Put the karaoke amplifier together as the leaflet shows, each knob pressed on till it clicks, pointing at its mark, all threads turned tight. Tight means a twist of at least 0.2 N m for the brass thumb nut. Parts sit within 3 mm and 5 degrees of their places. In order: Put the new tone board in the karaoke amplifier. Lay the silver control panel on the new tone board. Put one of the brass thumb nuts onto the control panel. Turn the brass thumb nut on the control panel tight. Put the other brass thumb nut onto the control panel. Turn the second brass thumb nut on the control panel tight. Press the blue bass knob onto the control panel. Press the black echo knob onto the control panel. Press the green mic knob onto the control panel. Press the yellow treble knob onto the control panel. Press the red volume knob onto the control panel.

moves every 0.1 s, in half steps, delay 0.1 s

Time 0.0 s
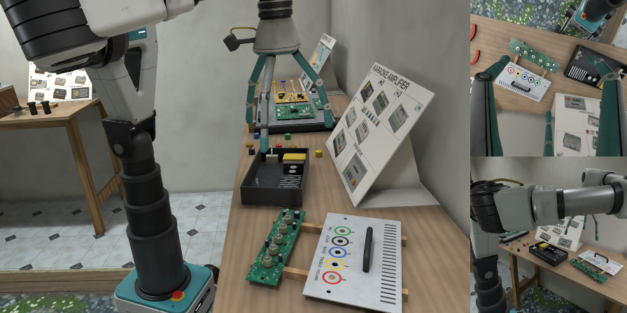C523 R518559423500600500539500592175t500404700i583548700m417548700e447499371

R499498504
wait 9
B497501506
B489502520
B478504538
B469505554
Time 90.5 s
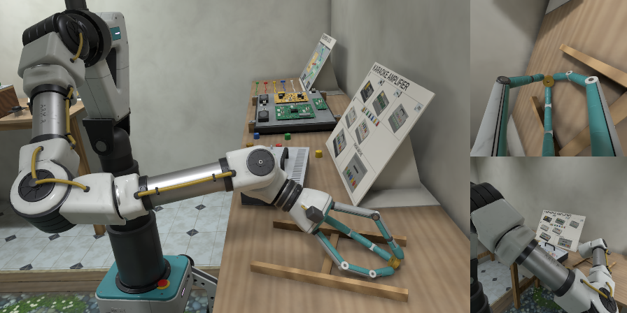C523 R562614388580552469452586519026t500483699i518509698m481509698e416569390

Ri502502501m494505501
Rt500499500i496500502m501502502
hold
hold
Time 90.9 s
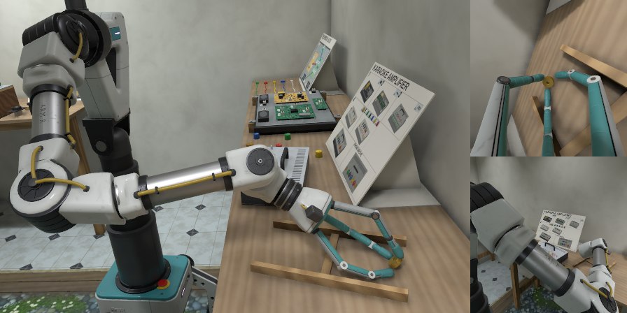C523 R562614388580552469452586519031t500483699i520510699m476511699e416569390

hold
hold
R497494501i499499499m504499499
R497486501i500500499m501500500
R497474501t500499500i501501500m499501500
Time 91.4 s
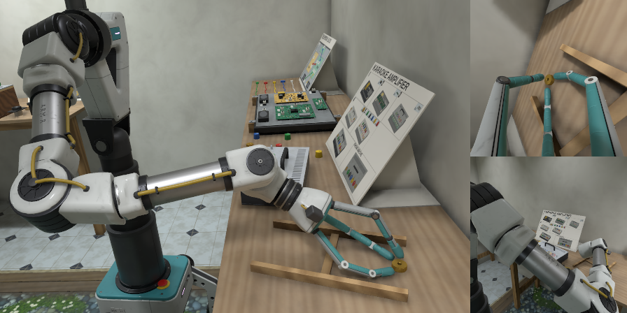C523 R561614388580552469452586519027t500482699i517509699m479510699e416569390

R499466502497498501500t500497501i503502501
R502470501492480514500t500496501i502502501m500501501
R505480498487462529500m502501500
R505486491483446540500t500498500m503500500
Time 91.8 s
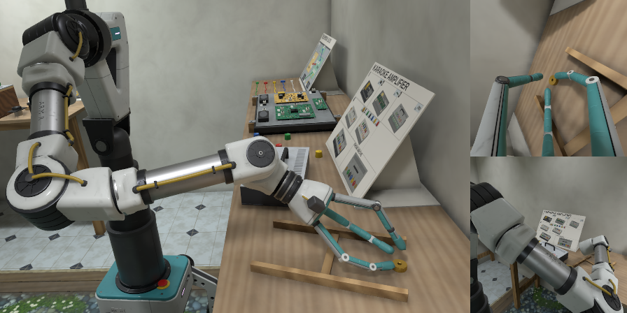C523 R562610388579554472448584515033t500479699i519511699m478511699e416566388

R507488492481440544500m502500500
R508486490481438544500
R509484493481438544500
R510486495482438547500
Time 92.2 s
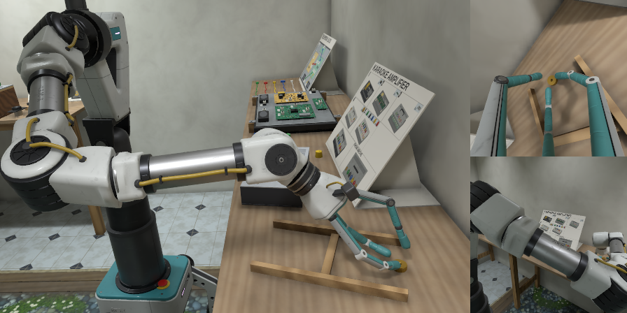C523 R563610387570571489428568486032t500477699i520511699m480511699e422553382

R511488498482438547500
R513488501482436547500
R512490502481436544500
R514488503481436544500
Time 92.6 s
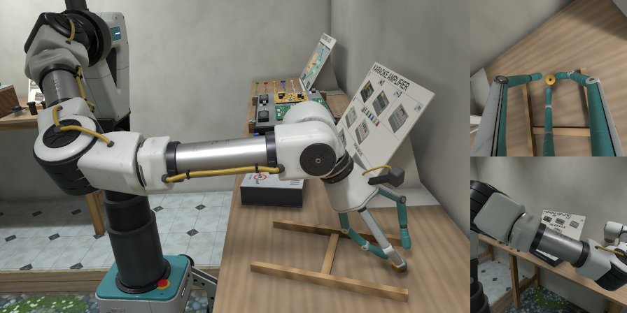C523 R563610387550587503424545453032t500477699i520511699m480511699e435548384

R514490503480438546500
R514490503479438545500
R514492503479440545500
R511490504481444540500
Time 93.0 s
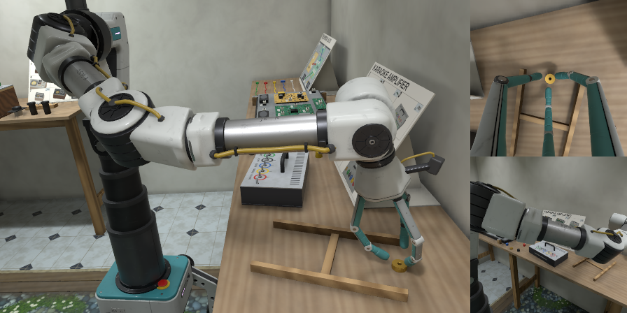C523 R564610387525597507438521424032t500477699i520511699m480511699e455542393

R511490504482450536500
R507492505484458530500
R502494505490472522500
hold
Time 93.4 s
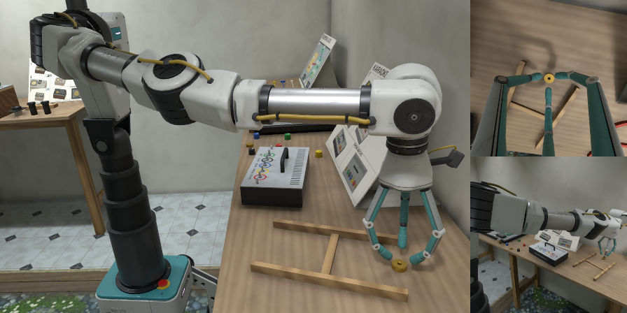C523 R565609387503600502460503409032t500477699i520511699m480511699e474531408

hold
R493496502
R495496502498500499500
hold
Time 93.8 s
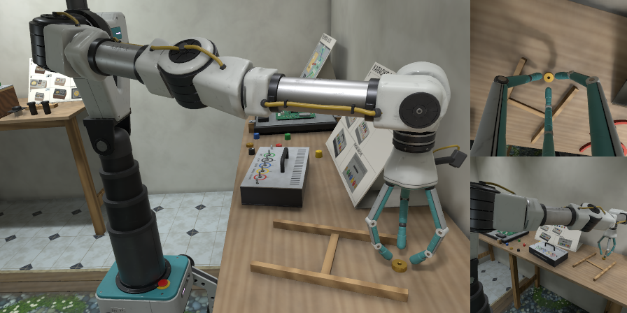C523 R565609387500600501463500407032t500477699i520511699m480511699e480526415

hold
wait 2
R492498505
R490510505
R490524505
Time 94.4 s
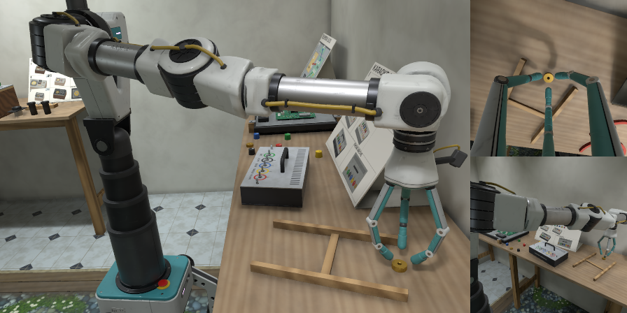C523 R566609387500600500463500407032t500477699i520511699m480511699e480526415

R490532503
R492530505
R492518505
hold
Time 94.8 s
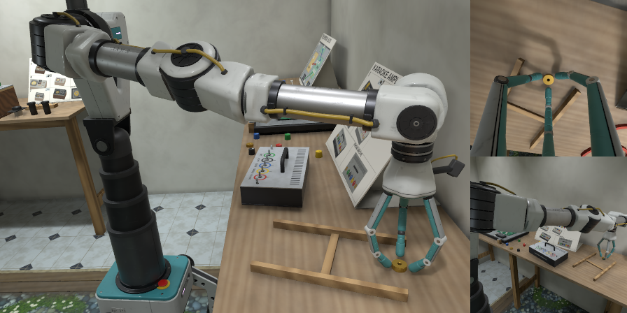C523 R565614387500600500463500407032t500477699i520511699m480511699e480528416

hold
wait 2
Rt500502500i498499500m502499500
Rt500505500i496498500m504498500
Rm504498500
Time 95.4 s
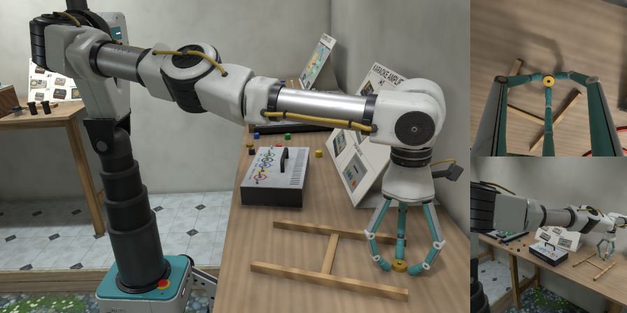C523 R565615387500600500463500407032t500478699i519511699m480511699e480529416

Rt500500501i499500500m501500500
Rt500507498i490495497m510495497
Rt500516494i480489492m519489492
R494494504t500517493i479487491m521488491
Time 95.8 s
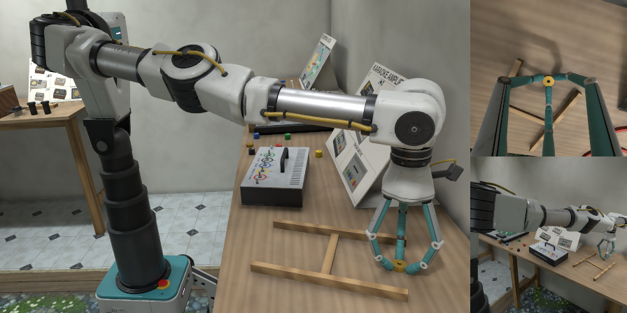C523 R565616387500600500463500407020t500483699i514509699m486508699e480529416

R494476504503500497500t500515495i481488492m518489493
R492454505506500496500t500514496i481487492m518489493
R479438509515500493500t500515495i479486491m520488492
R464434516523500490500t500516495i478486491
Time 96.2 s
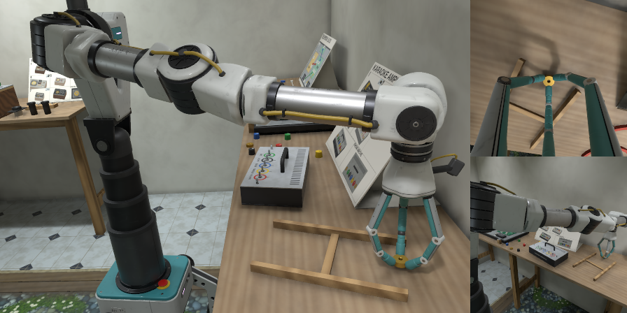C523 R565612387501600502463502407019t500484698i514509699m487508698e479528414

R447448527533500487500e419546416
R431468536537500486500i478486490m520488491
R422486541542500484500i479486491m520489492
R419494544547500484500t500515495m519489492
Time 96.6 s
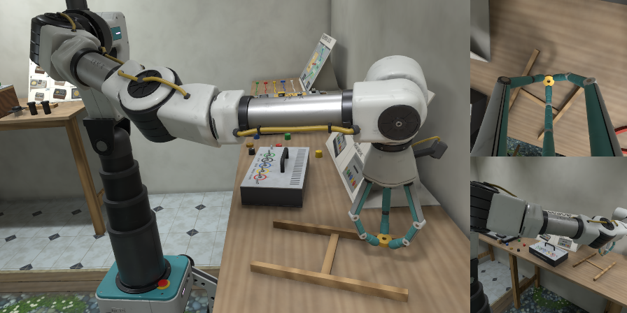C523 R557604393508598519464521409018t500484698i514508699m487508698e466535400

R421498545550500480500i480487491
R421500545552500481500
R421502545552500481500
R422504543550500480500
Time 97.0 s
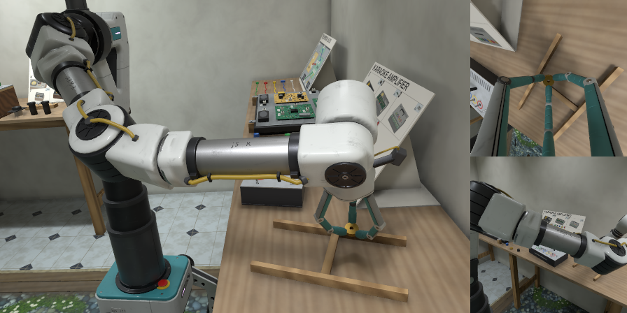C523 R545604401518588544467548418018t500484698i514508699m487508698e447546389

R423504546550498480500
R423504546548500482500
R423506546545500483500e410558500
R425512544540500485500
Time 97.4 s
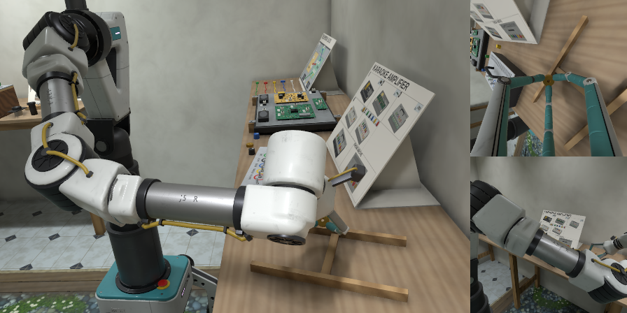C523 R533604410527570566474571435018t500484698i514508699m487508698e429555385

R436528538533500487500
R451542533525498490500i479486491
R471546521
R484538513508498497500
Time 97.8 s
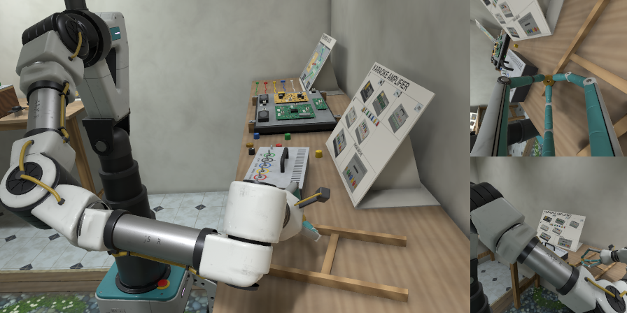C523 R524608416531555577480583449018t500484698i514508699m487508698e416564386

R493522506
hold
hold
hold
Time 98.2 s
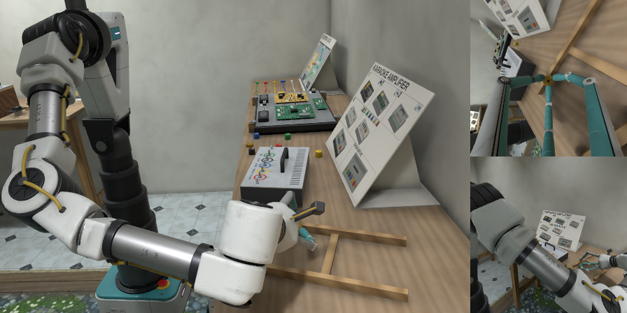C523 R523612417531553579481585450018t500484698i514508699m487508698e414567388

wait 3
R498504506
R499508508
R498512510
R499508508
hold
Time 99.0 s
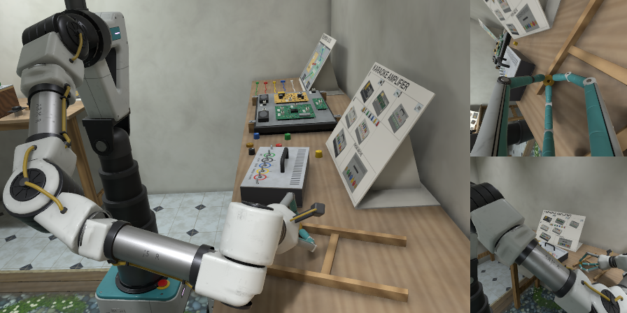C523 R523613418531553579481585450018t500484698i514508699m487508698e415567389

R499500504
hold
hold
hold
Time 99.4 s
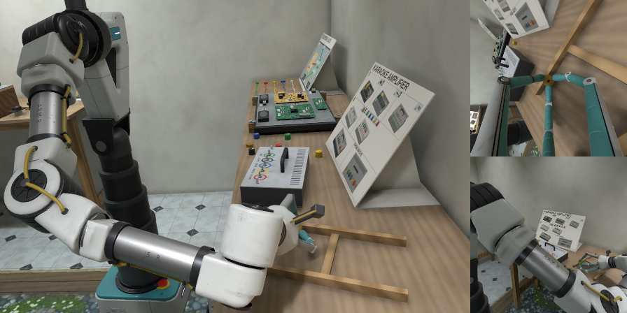C523 R523614418531553579481585450018t500484698i514508699m487508698e415568389

Rt500507498i489492496m510494497
Rt500501500i500500501m500500501
Rt500499500i501501500m499500500
Rt500498500i501501500m499501500
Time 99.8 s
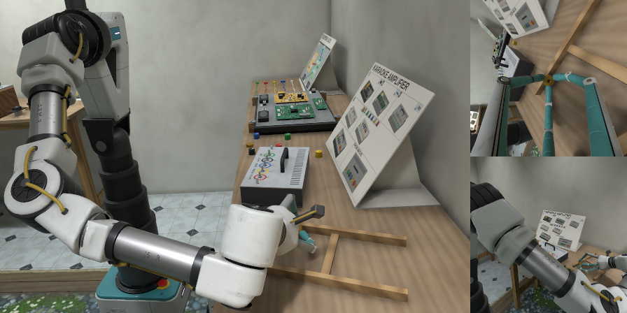C523 R523614418531553579481585450021t500483699i515509699m486509699e415568389

Rm500500499
hold
R497496501497500501500
R497492501490502505500
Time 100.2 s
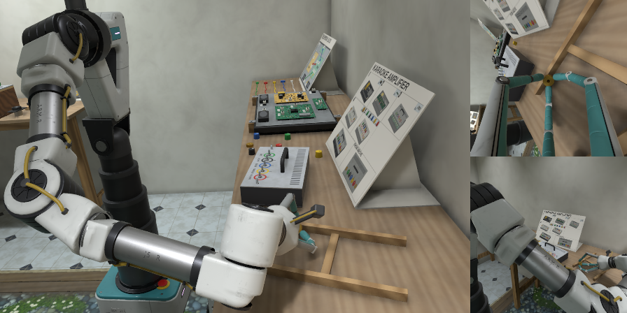C523 R523614418531553579481585450023t500481699i515509699m485509698e415568389

R497488501480502507500
R498482499470500512500
R498478499465500514500t500501500
R497480501465500514500
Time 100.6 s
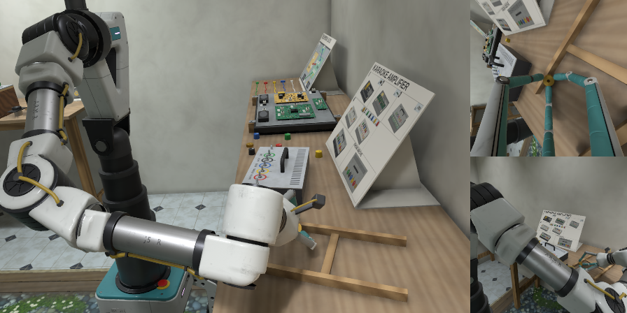C523 R522613418529563572477578441024t500481699i516510699m485509698e414565387

R499482502468500511500
R497488503475500510500
R499490502482500508500t500499500i501500500m499501500
R497494501490500505500t500498501m498501501
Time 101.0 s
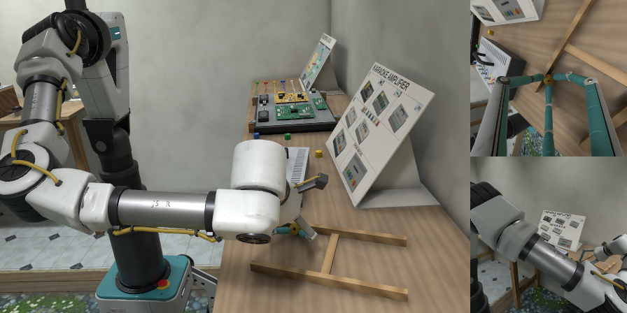C523 R522612417524577560472564429023t500482699i516510699m485509698e415558383

Rt500498501i502501500m497501501
Rt500498501
Rt500499500
Rm499501500
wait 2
R498496499
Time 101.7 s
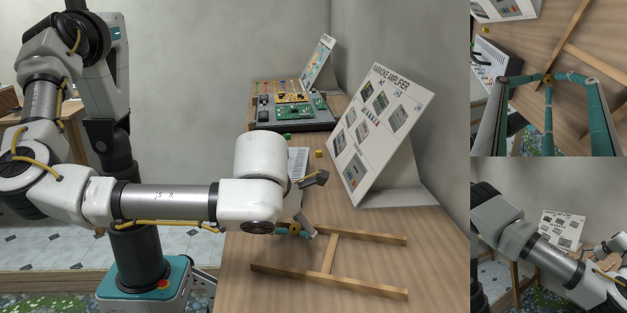C523 R522612416523579557471562427029t500479699i518510699m482510699e416556382

R498498495
R498500493
R498502495
R498502499
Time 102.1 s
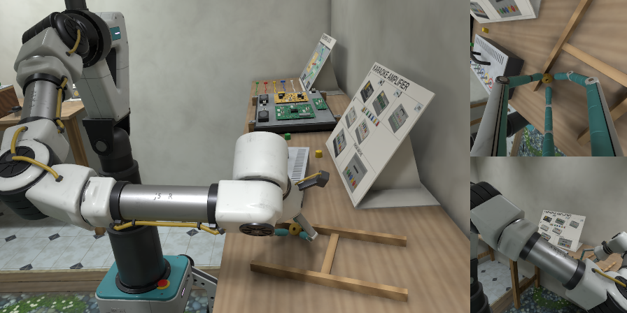C523 R522612415523579557471562427029t500479699i518510699m482511699e416556382

R497502501
R494500500
R493498497
R489496494
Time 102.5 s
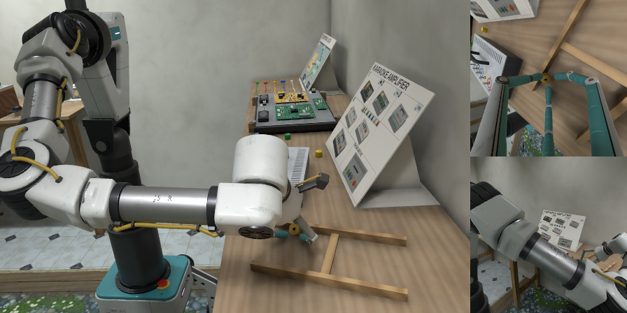C523 R522613415523579557471562427029t500479699i518510699m482511699e416556382

R488496493
R486498492
R486498491
R486498491
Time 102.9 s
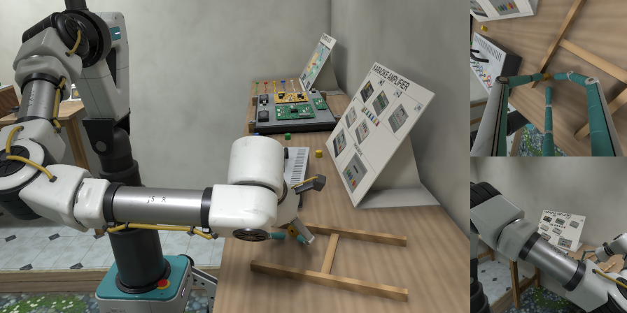C523 R520613413523579557471562427029t500479699i518510699m482511699e414556381

R486498491
R486500492
R488500493
R489500494
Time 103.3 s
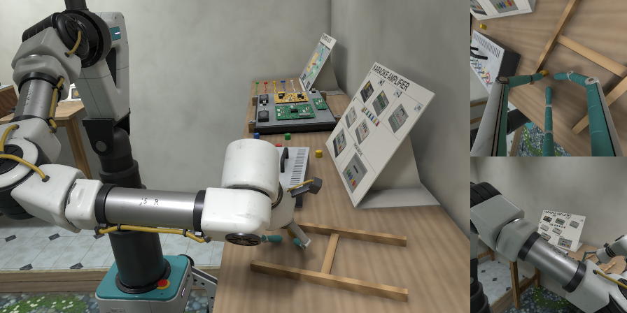C523 R518613412523579557471562427029t500479699i518510699m482511699e412555381

R490500492
R491500495
R493500497
hold
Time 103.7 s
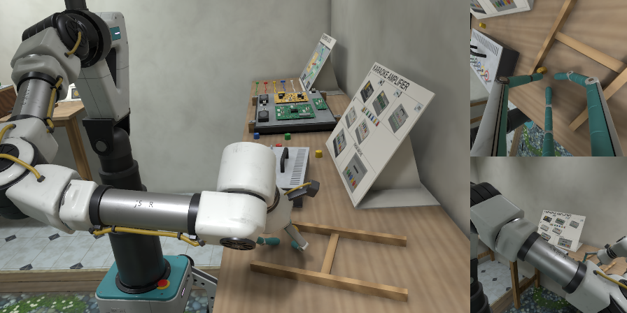C523 R517614410523579557471562427029t500479699i518510699m482511699e411554380

hold
hold
R497496501
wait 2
R497488503494504504500
R498478506486510510500
R501470513474520518500
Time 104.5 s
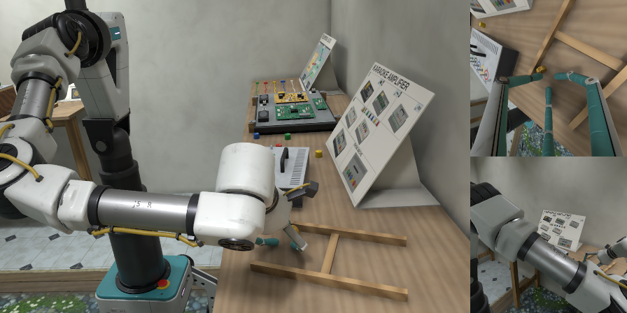C523 R516614410523579557470561427029t500479699i518510699m482511699e411554380

R506468524462528526500
R513470533451536533500
R517474539446540535500
R521480540446542535500
